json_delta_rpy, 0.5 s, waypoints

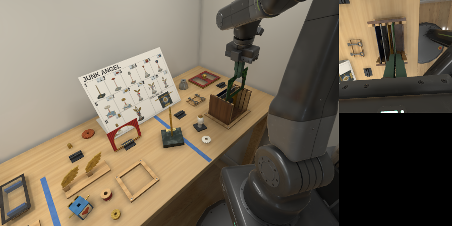R 39 -413 1079, -6 -4 -100, -59 81 0, 2. Base. Camera 339 221 1454, -1 -76 -65, -100 7 -7

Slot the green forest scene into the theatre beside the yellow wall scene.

{"arm": {"position": {"x": -4.1, "y": -3.0, "z": -47.6}, "rotation": {"roll": 2.0, "pitch": -2.7, "yaw": 0.0}, "grip": 0.03}, "base": {"forward": 0.1, "left": 0.2, "turn_left": 0.0}}
